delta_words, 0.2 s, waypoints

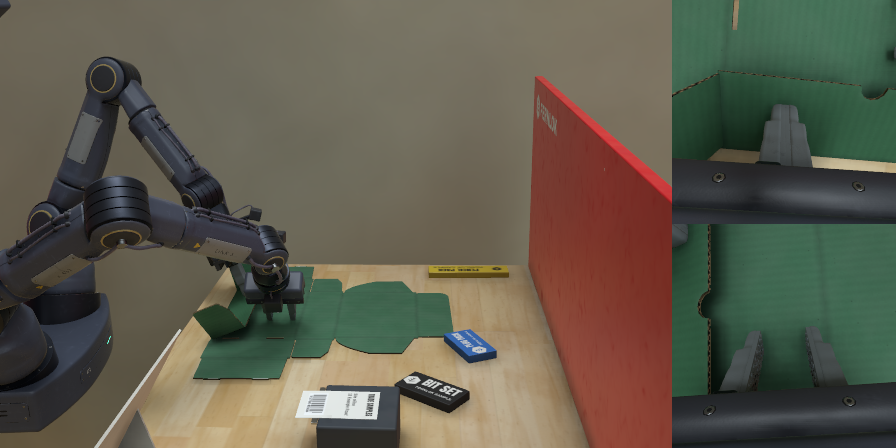R -134 631 1476, 4 81 59, 100 0 -7, 35. L -216 618 1586, 35 94 -3, -6 -1 -100, 0. Base. Camera 649, -1 29 96, 100 4 0

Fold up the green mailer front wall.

R left 3 down 13 tipnear 1 ccw 1 tipleft 1 open 1 L down 4 away 7 tipaway 1 ccw 1 B500500500
